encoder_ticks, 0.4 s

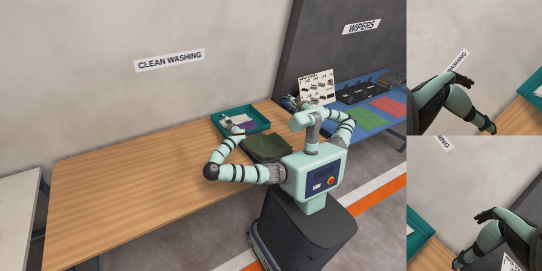R joints 64 84 -22 134 54 -84 95, 579 -249 255, 71 1 -71, 71 0 71, 81, tips 13 -11 103, 18 90 104, 3 89 105. L joints 63 98 -25 138 52 -75 102, 559 270 255, 71 1 -71, -71 0 -71, 81, tips 13 11 103, 18 -89 104, 3 -89 106. Torso joints 120. Base. Camera -368 800 1064, 70 -29 -65, -40 -92 -2
2776,3001,1799,3578,2659,1087,3131,81,13,-11,103,18,90,104,3,89,105,2766,3165,1760,3619,2640,1196,3207,81,13,11,103,18,-89,104,3,-89,106,120,0,0,2048

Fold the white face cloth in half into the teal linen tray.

done
